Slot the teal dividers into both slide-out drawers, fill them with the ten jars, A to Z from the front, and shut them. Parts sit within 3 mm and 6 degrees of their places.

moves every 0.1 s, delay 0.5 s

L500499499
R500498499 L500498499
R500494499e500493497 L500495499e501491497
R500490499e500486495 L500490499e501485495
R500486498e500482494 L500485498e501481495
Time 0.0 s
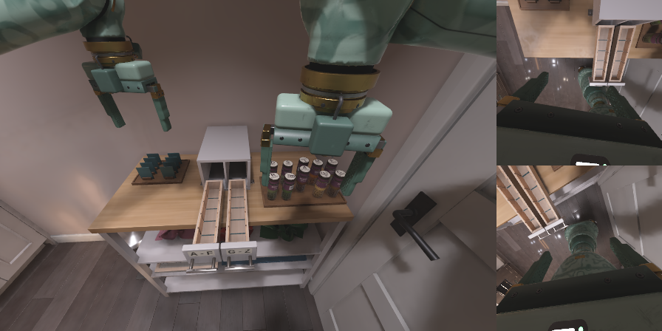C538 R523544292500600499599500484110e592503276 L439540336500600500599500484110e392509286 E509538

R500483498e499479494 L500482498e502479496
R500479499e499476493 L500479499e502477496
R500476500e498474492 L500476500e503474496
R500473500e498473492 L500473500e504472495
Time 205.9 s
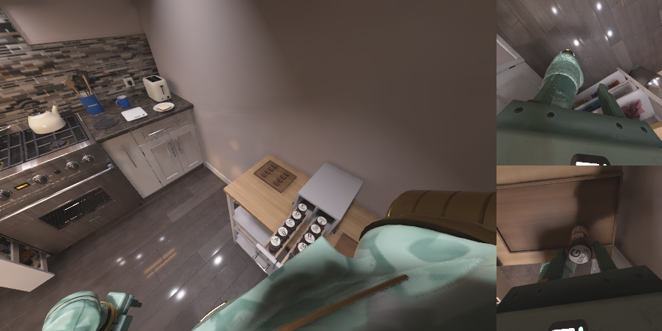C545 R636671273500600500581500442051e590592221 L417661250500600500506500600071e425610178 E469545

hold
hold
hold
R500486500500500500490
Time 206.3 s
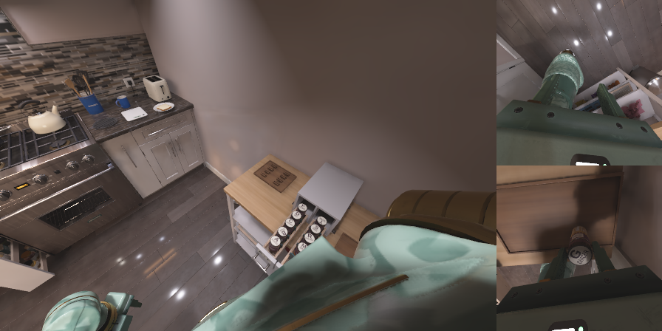C545 R636672273500600500581500442041e591593221 L417661250500600500506500600071e425610178 E469545

R500472500
R495460501e502487486
R488454502499501500500e495493487
R475459503497501500500e491497488
R462469505496499501500e487503492
R453483506495499501500e486506496
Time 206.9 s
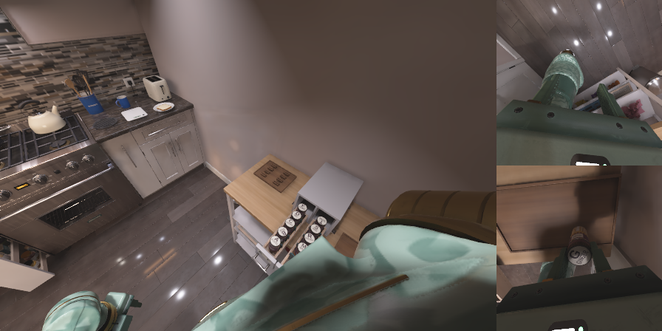C545 R636663273500600500581500442040e591590218 L417661250500600500506500600071e425610178 E469545

R449494506494499501500e490505498
R447498506493498501500e494504500
R446500506493498502500e496504503
R446500507494498502500e499505506
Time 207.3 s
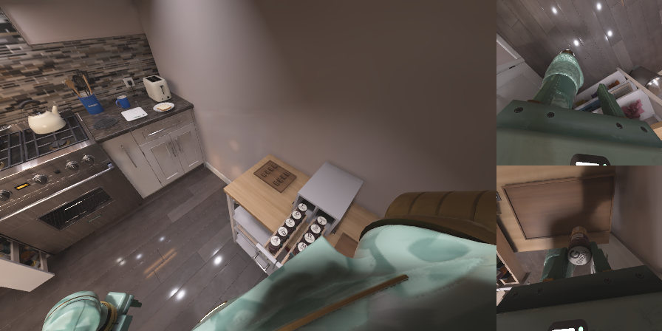C545 R625648274500600497581498442040e588588213 L417661250500600500506500600071e425610178 E469545

R446500507494497502500e502507509
R446499507494497502500e510506514
R446499507494498502500e515506520
R446500507493498502500e517508527
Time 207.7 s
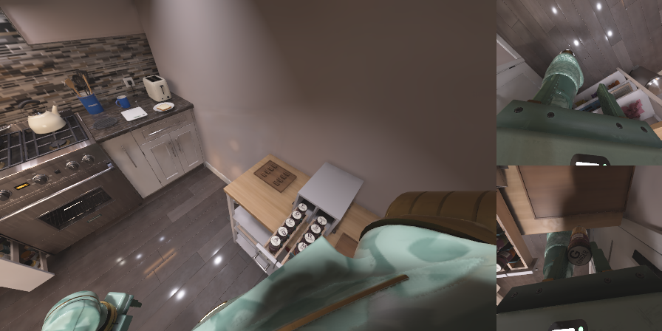C545 R600647276499599485583492444040e584591213 L417661250500600500506500600071e425610178 E469545

R446500508494498502500e524507536
R447500511499498501500e520508537
R448500515505498501500e509512535
R453500523510499501500e497516530
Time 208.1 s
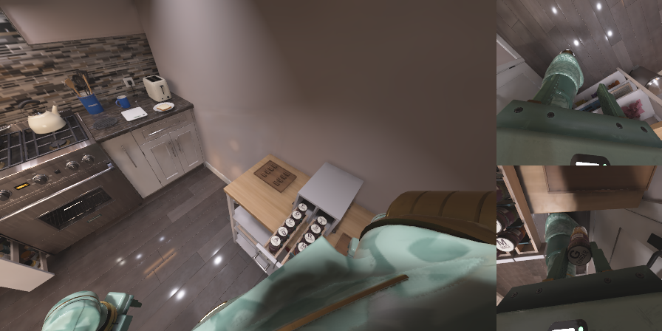C545 R579647278499597477585489448040e587593219 L417661250500600500506500600071e425610178 E469545

R461501529514499500500e484519521
R473502527516500499500e481514507
R483501521515500499500e487507499
R492500512509500500500e495502498
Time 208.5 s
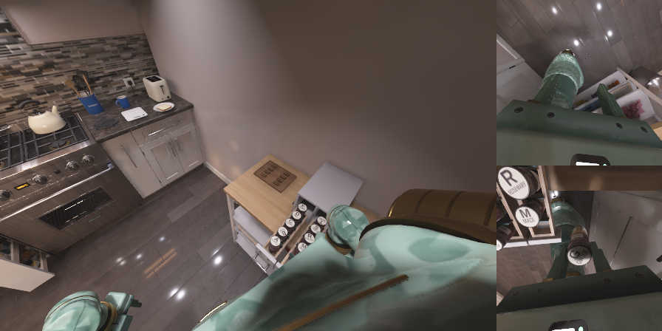C545 R556647283499597476587489451040e594597234 L417661250500600500506500600071e425610178 E469545

hold
R500499501501500500500
R500499501
hold
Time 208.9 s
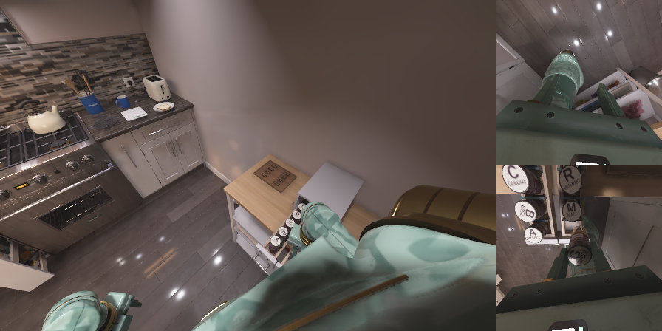C545 R543648294500600498587499450040e588603239 L417661250500600500506500600071e426610178 E469545

R500500500
R501502501
R501506501
R501509501
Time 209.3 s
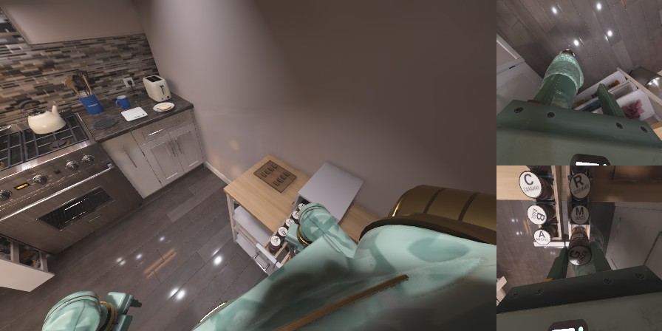C545 R543648295500600500587500450040e587603239 L417661250500600500506500600071e425610178 E469545

R500512500
R500515499
R501519500
R501522500
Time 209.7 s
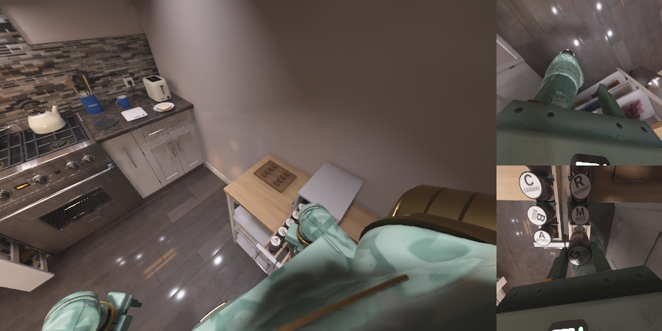C545 R543649295500600500587500450040e588603239 L417661250500600500506500600071e425610178 E469545

R500524500
R500521500
R500515500
R500510500
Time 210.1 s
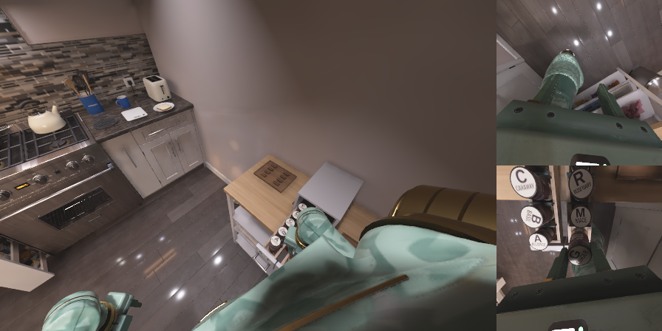C545 R543658295500600500587500450040e589603239 L417661250500600500506500600071e425610178 E469545

R500507500
R500503500
hold
hold
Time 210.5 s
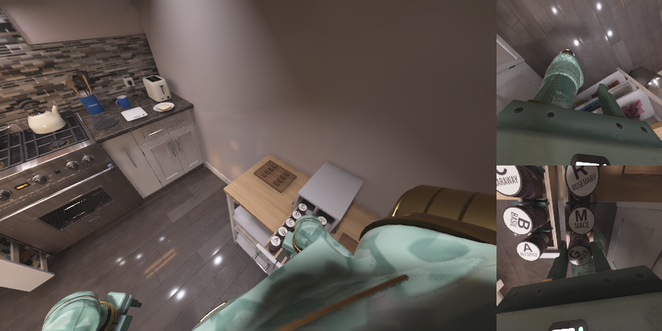C545 R543666295500600500587500450040e589603240 L417661250500600500506500600071e425610178 E469545

R500499500
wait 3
R500500500500500500511
hold
hold
